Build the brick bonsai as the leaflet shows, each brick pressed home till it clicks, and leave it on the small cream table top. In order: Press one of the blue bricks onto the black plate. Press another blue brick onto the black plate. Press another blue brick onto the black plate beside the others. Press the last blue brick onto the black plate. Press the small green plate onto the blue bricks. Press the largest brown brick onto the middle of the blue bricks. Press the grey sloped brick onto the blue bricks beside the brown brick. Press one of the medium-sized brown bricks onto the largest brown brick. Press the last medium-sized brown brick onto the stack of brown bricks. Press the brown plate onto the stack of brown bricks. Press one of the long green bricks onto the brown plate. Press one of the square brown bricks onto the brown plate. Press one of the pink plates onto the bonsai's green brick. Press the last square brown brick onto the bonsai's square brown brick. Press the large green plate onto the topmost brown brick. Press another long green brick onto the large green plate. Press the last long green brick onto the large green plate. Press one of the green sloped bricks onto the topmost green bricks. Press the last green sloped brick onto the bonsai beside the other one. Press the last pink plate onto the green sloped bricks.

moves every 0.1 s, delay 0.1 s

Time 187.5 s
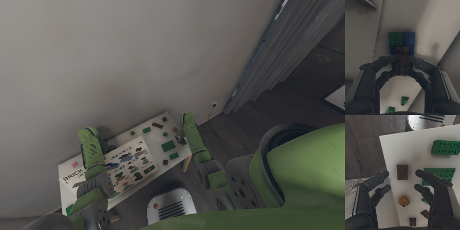C554 R520711349500600500411500455057t519464647i518536647m482536647r482464647e539639274 L387712325499600501423498564024t518520646i518479645m482480645r482521645e429636260

hold
hold
hold
hold
R501506499t500506500i500495500m500495500r500505500 Lt500485494i500522492m500522492r500478492
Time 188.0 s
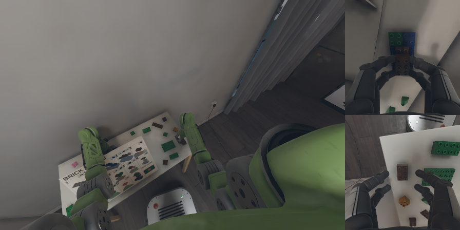C554 R520711349500600500411500455057t519464647i518536647m482536647r482464647e538639274 L387712325498600501423498564024t518520646i518479645m482480645r482521645e428636260

R501513499 L501503498t500501500i500501500m500501500r500499500
R501517498t500506500i500495500m500495500r500505500 Li500499500m500499500r500501500
R500517499t500506500i500494500m500494500r500505500 L501503498t500501500i500499500m500499500r500501500
R500515500t500506500i500494500m500494500r500505500 L501502498t500501500i500499500m500499500r500501500
